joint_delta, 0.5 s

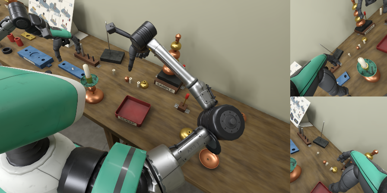R joints 105 46 -69 111 -103 85 -117, 507 -79 262, -2 20 -98, 100 9 -1, 76, tips 15 0 124, 24 90 126, 6 94 125, -10 40 67, -22 39 60. L joints 84 63 -46 118 81 -89 27, 477 205 243, -1 0 -100, -92 39 1, 76, tips 15 0 124, 24 -90 126, 6 -93 125, -10 -40 67, -22 -39 60. Torso joints 229. Base. Camera -11 -249 717, 61 12 -79, 27 -96 6

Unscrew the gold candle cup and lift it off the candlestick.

R314539496580446227540468t501526499i499486499m500484499r500500497l501501498 L496386520319667482073469t500485500i500514500m500516500r500500501l501500499 B500500500
